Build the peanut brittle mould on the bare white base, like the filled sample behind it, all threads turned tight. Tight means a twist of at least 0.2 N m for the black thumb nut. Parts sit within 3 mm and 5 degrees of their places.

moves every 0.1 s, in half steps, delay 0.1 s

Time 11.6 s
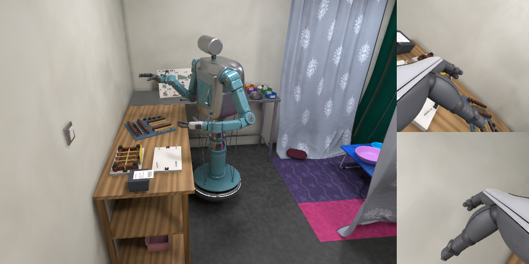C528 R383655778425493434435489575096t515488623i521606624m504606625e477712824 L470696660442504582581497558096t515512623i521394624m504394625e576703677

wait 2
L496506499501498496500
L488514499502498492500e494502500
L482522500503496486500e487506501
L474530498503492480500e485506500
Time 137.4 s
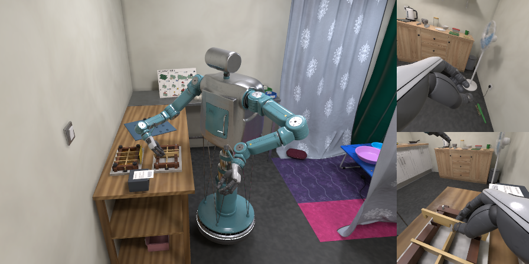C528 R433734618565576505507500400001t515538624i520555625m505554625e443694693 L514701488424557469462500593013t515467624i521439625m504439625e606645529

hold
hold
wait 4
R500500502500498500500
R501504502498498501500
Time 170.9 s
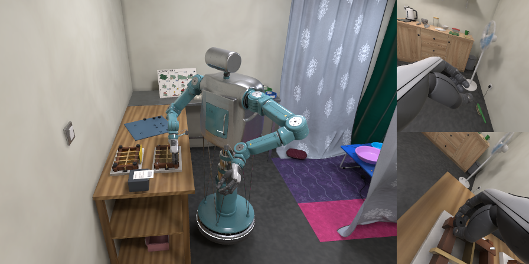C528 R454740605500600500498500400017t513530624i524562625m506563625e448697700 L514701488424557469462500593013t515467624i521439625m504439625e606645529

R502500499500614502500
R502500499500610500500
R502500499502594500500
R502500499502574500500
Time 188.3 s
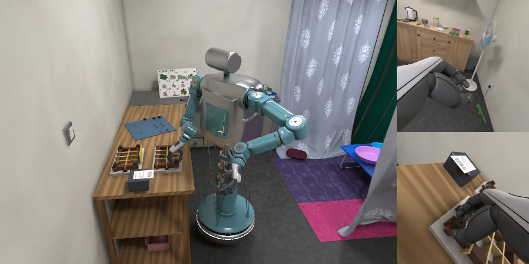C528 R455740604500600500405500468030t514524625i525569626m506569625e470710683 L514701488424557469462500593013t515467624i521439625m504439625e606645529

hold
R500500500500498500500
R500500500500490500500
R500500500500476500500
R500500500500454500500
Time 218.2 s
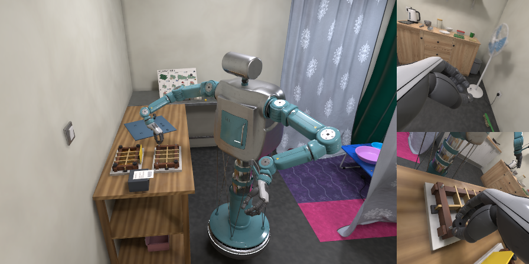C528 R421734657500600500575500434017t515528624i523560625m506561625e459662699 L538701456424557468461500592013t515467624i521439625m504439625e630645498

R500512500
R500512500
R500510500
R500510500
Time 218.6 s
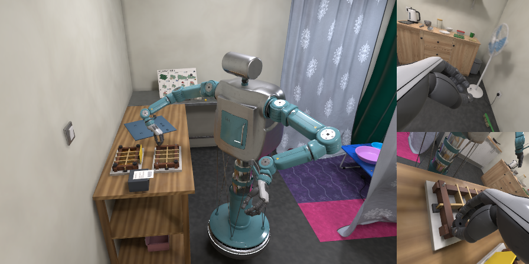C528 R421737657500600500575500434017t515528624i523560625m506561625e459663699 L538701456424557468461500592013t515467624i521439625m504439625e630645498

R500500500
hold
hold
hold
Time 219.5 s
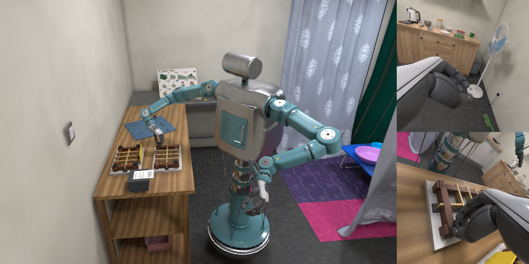C528 R421737657500600500575500434017t515528624i523560625m506561625e459663699 L538701456424557468461500592013t515467624i521439625m504439625e630645498

R501504502500500498500
hold
R501506502
R499506504
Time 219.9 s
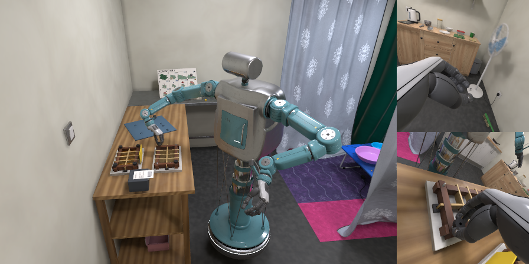C528 R421737657500600500575500434017t514528624i523560625m506561625e459663698 L538701456424557468461500592013t515467624i521439625m504439625e630645498

R499506504500500500500
R497508503
R496504499
R499502496
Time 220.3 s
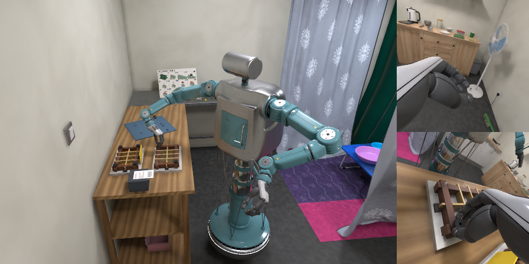C528 R421738658501600500575500434017t514528624i523560625m506561625e459664698 L538701456424557468461500592013t515467624i521439625m504439625e630645498

hold
R500502498
R500506500
R500508500
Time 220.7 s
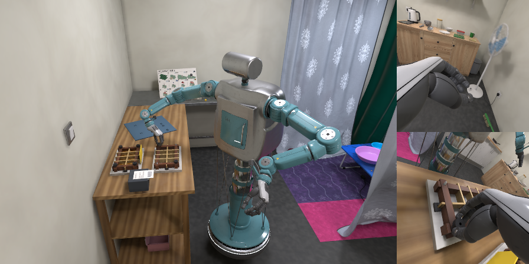C528 R421738657501600500575500434017t514528624i523560625m506561625e459664698 L538701456424557468461500592013t515467624i521439625m504439625e630645498

R500506500
hold
hold
R500504498500510500500t501521494i499490497
R500504498500522500500t501521493m500489495
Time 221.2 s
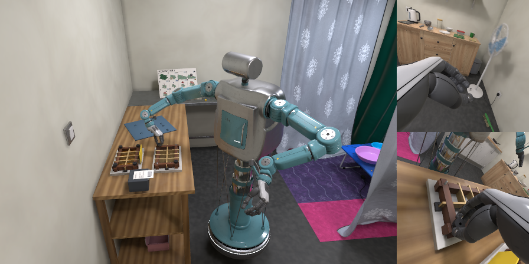C528 R421739658500600500575500434017t514528624i523560625m506561625e459665698 L538701456424557468461500592013t515467624i521439625m504439625e630645498

R500502498500542500500
R500502498500560500500t502522493
R499504498500582500500
R499502498500598500500
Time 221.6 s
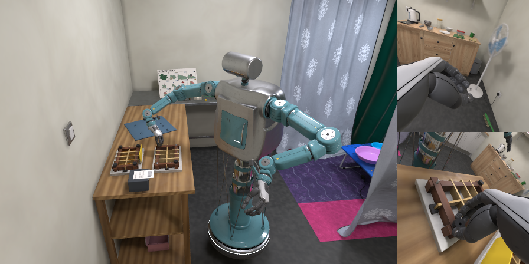C528 R421739657500600500554500416017t514528624i524559625m507561624e461660703 L538701456424557468461500592013t515467624i521439625m504439625e630645498

R499502498498604500500
R497502495498606500500
R497502497500606500500
R498502500500606500500
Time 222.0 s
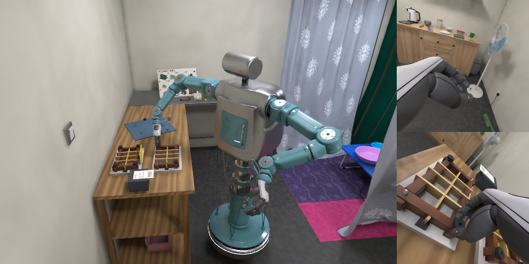C528 R421739657500600500496500400017t514528624i524559625m507561624e463642710 L538701456424557468461500592013t515467624i521439625m504439625e630645498

R496502499500606500500t504523493i498492497m499491496
R496502499500606500500e490486489
R496502499500606500500
R496504499500606500500
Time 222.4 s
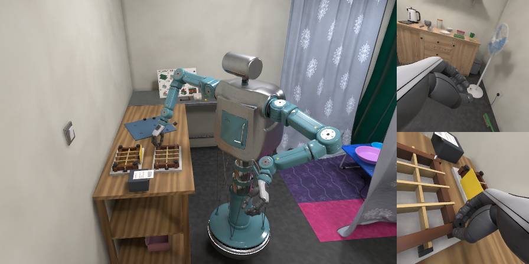C528 R421739657500600500423500437017t514527624i523559625m506560624e462634709 L538701456424557468461500592013t515467624i521439625m504439625e630645498

R498504501500606500500
R498502501500606500500
R500504502500606500500
R500504502500606500500
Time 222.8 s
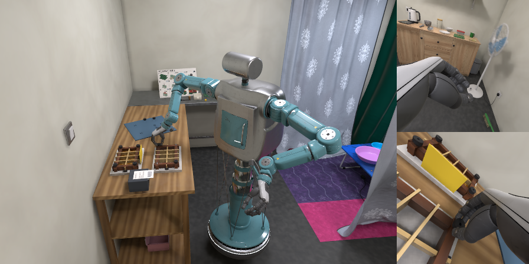C528 R420739657500600500400500507017t514527624i523559625m506560624e464646710 L538701456424557468461500592013t515467624i521439625m504439625e630645498

R500504502500606500500
R500504500500604500500e506614442
R500504500500590498500
R500504500502570499500
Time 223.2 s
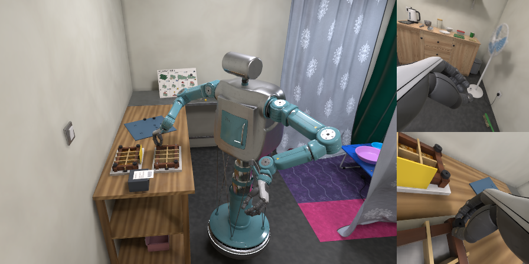C528 R420739658500600499431501573017t515528624i523559625m506560624e467671704 L538701456424557468461500592013t515467624i521439625m504439625e630645498

R500504498502540500500
hold
hold
R500500500
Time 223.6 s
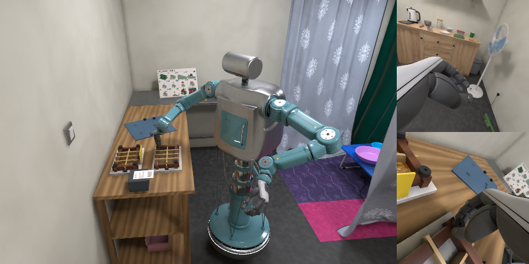C528 R420739658501600500458500591017t515528624i523560625m506561624e467679697 L538701456424557468461500592013t515467624i521439625m504439625e630645498

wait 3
R500502500t503519494i499492497m500491497
Rt501508498i500496499m500496499
R500504500500498500500t500499500i500501500m500501500
R498504500500494500500
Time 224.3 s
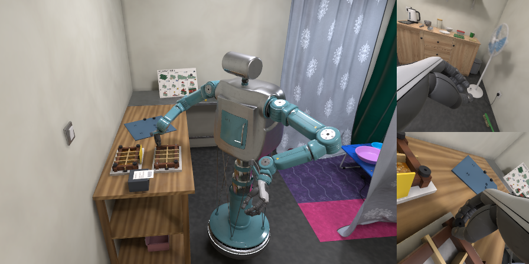C528 R420739658500600500458500591018t515528624i524560625m507561625e467679697 L538701456424557468461500592013t515467624i521439625m504439625e630645498

R499502498498480500500t500498500i499502500m500502500
R500502498498464500500t500498500i499502500m500502500
R499502498500436500500t500496500i500505500m500505500
R498500500500412502500i500508500m500506500
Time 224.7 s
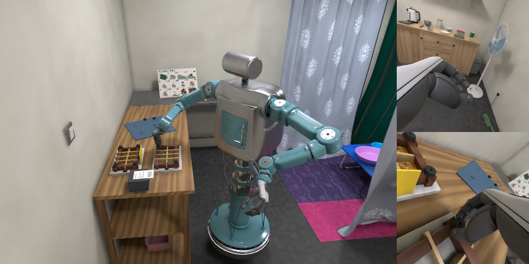C528 R420739658501600500446501584023t515526624i523563626m506564625e467676700 L538701456424557468461500592013t515467624i521439625m504439625e630645498

R500498500500396502500t500499500
R500498498498392500500i500503500
R501500496498390500500t500501500
R501498496498388500500t500501500
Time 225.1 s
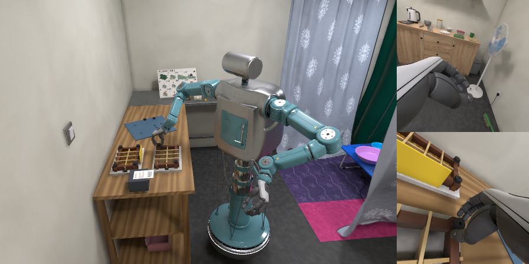C528 R420740658500600500408500540031t515523624i523570626m507569625e466656710 L538701456424557468461500592013t515467624i521439625m504439625e630645498

R501498496498386500500
R500498498498388500500
R501500502500388500500
R501500504500388500500
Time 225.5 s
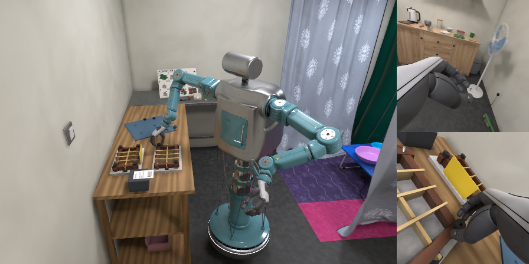C528 R420739656500600499412499453030t515524624i523569625m507569625e462634708 L538701456424557468461500592013t515467624i521439625m504439625e630645498

R501502504500388498500
R502500500500388498500
R502500500498388500500
R502500500498388500500
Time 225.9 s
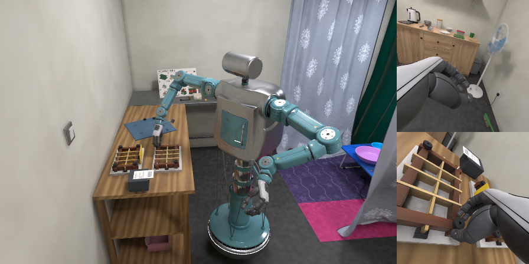C528 R421740657500600500473500404030t515524624i523569625m507569625e464640710 L538701456424557468461500592013t515467624i521439625m504439625e630645498

R502500500500390498500
R500500502502392499500
R500500500500408498500
R500500498500430498500
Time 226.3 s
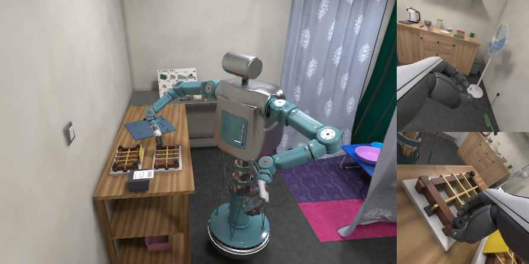C528 R420740658500600499549500413030t515524624i523569625m507569625e461658704 L538701456424557468461500592013t515467624i521439625m504439625e630645498

R502498499502460500500
hold
R500500500500498500500
hold
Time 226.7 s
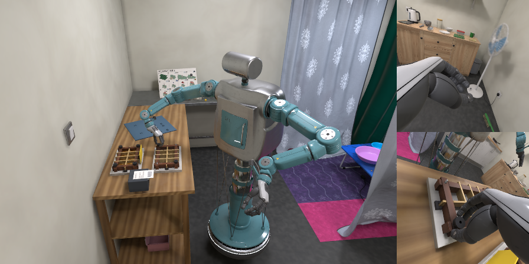C528 R420739658500600500575500434030t515524624i523569625m507569625e458663697 L538701456424557468461500592013t515467624i521439625m504439625e630645498

R500500498
Rt500505500i500495500m500496500
hold
Rt500505500i500495500m500496500
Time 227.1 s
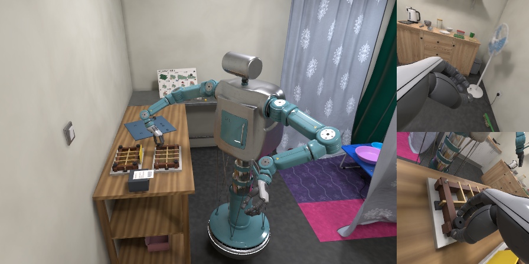C528 R421739658500600500575500434029t515525624i523568625m506569625e458663697 L538701456424557468461500592013t515467624i521439625m504439625e630645498

Rt500505500i500495500m500496500
R500500500500504500500t500499500i500499500m500496500
R500500500500506500500t500499500m500496501
R500500500500512500500t500505499i500496499m500499500
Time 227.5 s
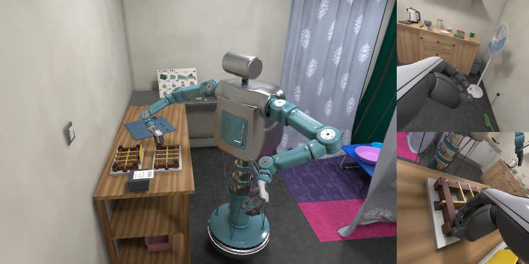C528 R421739657500600500574499433021t515528625i524564626m507564625e458663697 L538701456424557468461500592013t515467624i521439625m504439625e630645498

R500500500500522500500t501515496i499492498m500496498
R500500500500544500500t502519494i499490497m499494496
R500502500500570500500t502517495
R500500500500590500500t503517495
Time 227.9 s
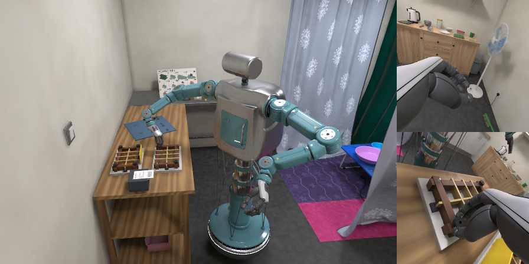C528 R421740658500600500556500417018t514530624i524563626m506563625e460661701 L538701456424557468461500592013t515467624i521439625m504439625e630645498

R500498498500604500500m500494498
R500500498500610500500t503519494i498490497m500493497
R500500498498614500500t503521493i498489497m500492497
R500500498500614500500t504523492m500491496
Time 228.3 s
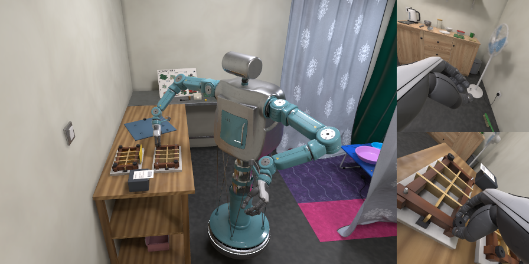C528 R421740658500600500486500401018t514530624i524562625m506563624e463645710 L538701456424557468461500592013t515467624i521439625m504439625e630645498

R500500498500614500500
R499500496500614500500i498489496
R499500496500614502500
R499500496500614502500
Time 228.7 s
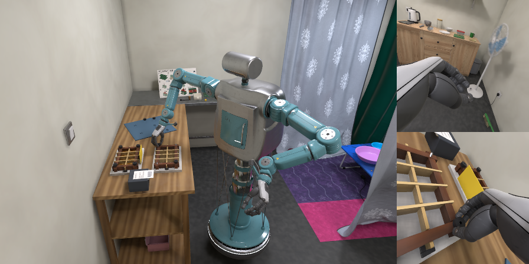C528 R421740658501600500418500443017t514530624i524562625m506562624e462633709 L538701456424557468461500592013t515467624i521439625m504439625e630645498

R499500498500614500500
R499500498500614500500
R499500498500614500500
R499500498500614500500
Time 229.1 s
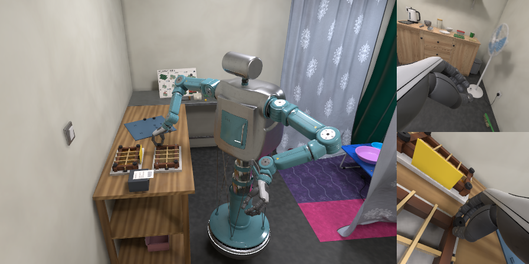C528 R421740658500600499402500521017t514530624i524562625m506563624e464647710 L538701456424557468461500592013t515467624i521439625m504439625e630645498

R499500496502612499500
R499500496502602499500
R499500496502584500500
R499500496500556500500
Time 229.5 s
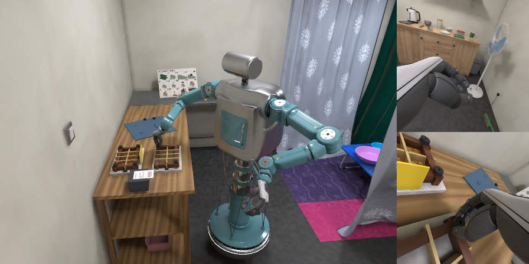C528 R421740657501600500443501582017t515531624i524563625m506563624e468674702 L538701456424557468461500592013t515467624i521439625m504439625e630645498

R499500496500526500500
hold
Rt504522493i497487496
hold
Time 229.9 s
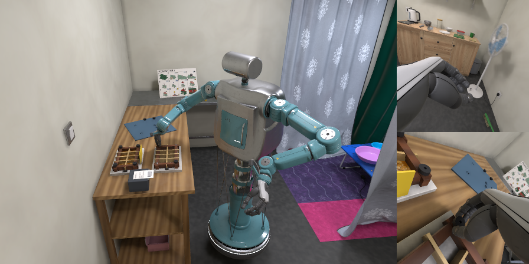C528 R421740657501600500459500591017t515531624i524563625m506563624e468681696 L538701456424557468461500592013t515467624i521439625m504439625e630645498

R499500498t503516495i498490497m500493497
Rt500505498i500496499m500498499
Rt499499500i501500500m500501500
Rt499499500i500501500m500501500
R499500498500494500500t499498500i500502500m500502500
